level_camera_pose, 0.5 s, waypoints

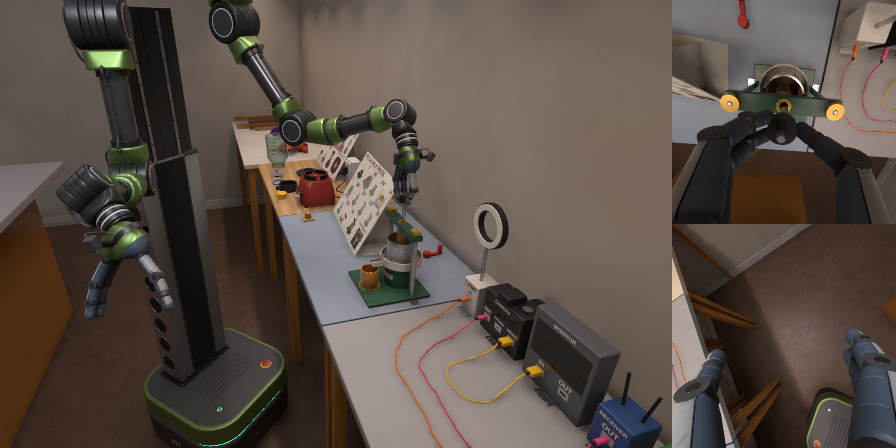R -373 454 613, 12 86 -50, -98 19 9, 126, tips 0 -75 146, 12 74 147, -12 74 147. L 199 447 1123, -1 100 0, 27 0 -96, 22, tips 0 20 145, 12 -19 146, -12 -20 147. Base. Camera 745, 0 43 90, 100 0 0
R407613403512586450402519509126t500500500i500500500m500500500 L550612531499600500527500404022t500500500i500500500m500500500 B500500500

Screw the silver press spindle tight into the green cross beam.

R407613403512586451402518510126 L550616531499600500527500404007t500480492i500516494m500518494 B501500500
